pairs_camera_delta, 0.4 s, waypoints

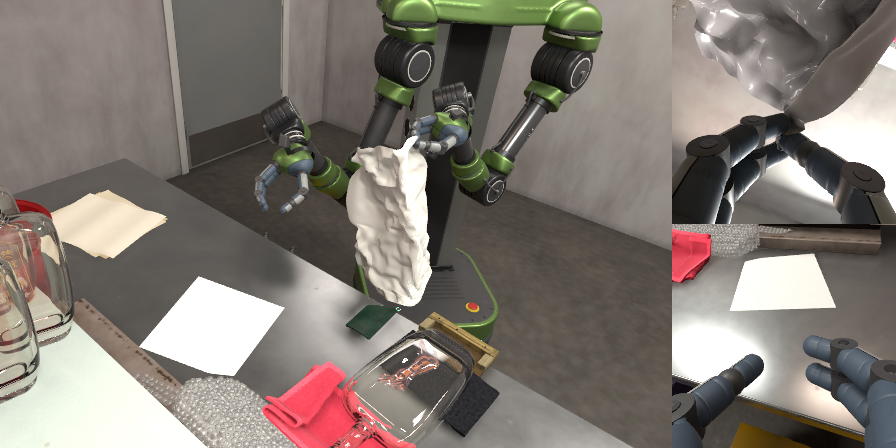R -130 -41 1031, -31 86 -40, -95 -23 23, 30, tips 0 -24 145, 12 23 147, -12 23 146. L 161 -163 966, -69 36 -63, 68 63 -38, 0, tips 0 4 146, 12 -4 147, -12 -2 147. Camera 1403, 7 -83 -55

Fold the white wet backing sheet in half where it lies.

R: position x=+0 y=+0 z=+0 rotation rx=+0.4 ry=+0.4 rz=-0.3 index index_x=+0 index_y=+0 index_z=+0 middle middle_x=+0 middle_y=+0 middle_z=+0 | L: position x=+0 y=+0 z=+0 thumb thumb_x=+0 thumb_y=-24 thumb_z=-15 index index_x=+0 index_y=+19 index_z=-10 middle middle_x=+0 middle_y=+19 middle_z=-10
